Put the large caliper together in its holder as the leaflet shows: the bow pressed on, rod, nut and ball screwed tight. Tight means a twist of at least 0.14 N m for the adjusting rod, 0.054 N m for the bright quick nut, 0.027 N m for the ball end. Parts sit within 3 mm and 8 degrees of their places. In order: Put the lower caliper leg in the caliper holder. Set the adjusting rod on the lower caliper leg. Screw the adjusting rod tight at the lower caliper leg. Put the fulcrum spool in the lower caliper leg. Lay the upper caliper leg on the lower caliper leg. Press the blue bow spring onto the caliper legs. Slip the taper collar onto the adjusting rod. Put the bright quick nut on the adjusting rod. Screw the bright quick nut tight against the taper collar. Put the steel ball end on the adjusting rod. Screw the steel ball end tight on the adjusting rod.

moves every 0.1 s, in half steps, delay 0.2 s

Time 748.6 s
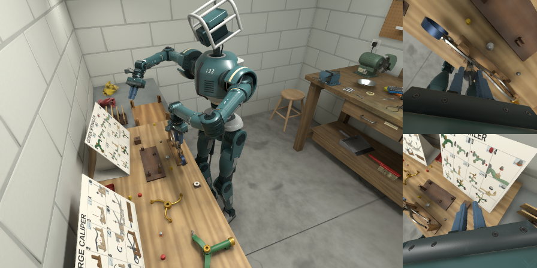C536 R388656562473572436408501540013e438620663 L464695499499600501437499578025e509626440

L498500501498610501500
L498500501498610501500e491480504
L499500503498610501500
L499500503498612501500
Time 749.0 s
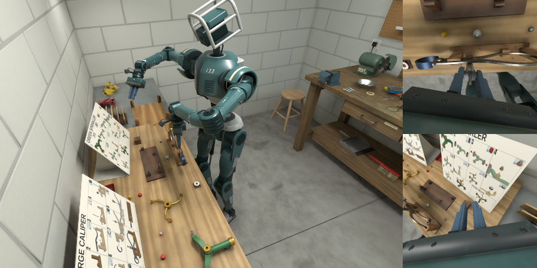C536 R388657562473572436408501540013e438619663 L464695499500600501520499598025e507622440

L499500503499610503500
L499500503501610502500
L499500503500610500500e494484502
L497500503500610500500
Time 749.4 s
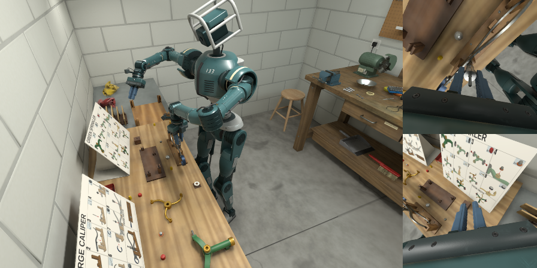C536 R388656562473572436408501540013e438620663 L464695499500600501584500555025e507619441

L499500503501610502500
L499500503501610502500
L499500503501612502500e492482507
L499500503500610500500
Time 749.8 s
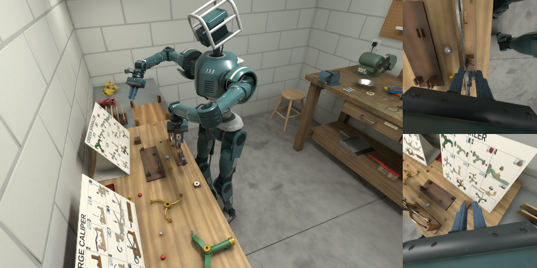C536 R388656562473572436408501540013e438620663 L464695499499600501599501490025e506617441

L499500503501610502500
L499500503501610502500
L499500503501610502500
L499500503500610500500
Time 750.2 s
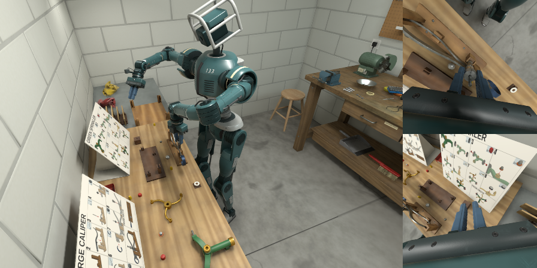C536 R388656562473572436408501540013e438619663 L464695499499600501563501422025e505613442

L499500503500610500500
L501500502501610502500e497484503
L501500502501608502500
L501500502500596500500
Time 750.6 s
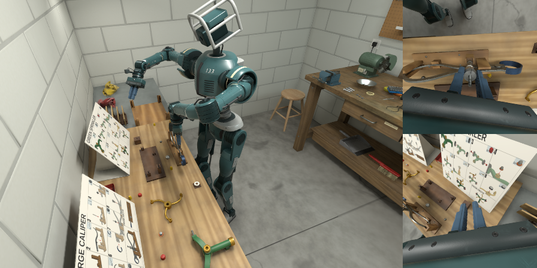C536 R388656562473572436408501540013e438619663 L464695499499600500489500401025e504611443

L500500500502576499500
L500500500502544499500
hold
L500500500500502500500
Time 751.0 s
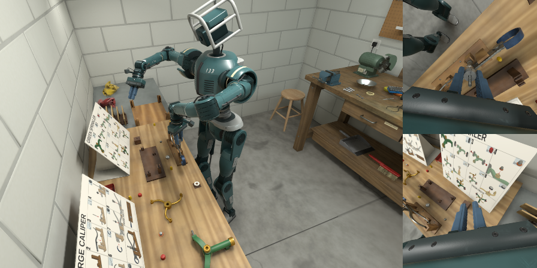C536 R387657562473572436408501540013e438619663 L464695499499600501439500420025e503610443

hold
L500500500500496500514
L500500500500472500510
L500500500500444500500
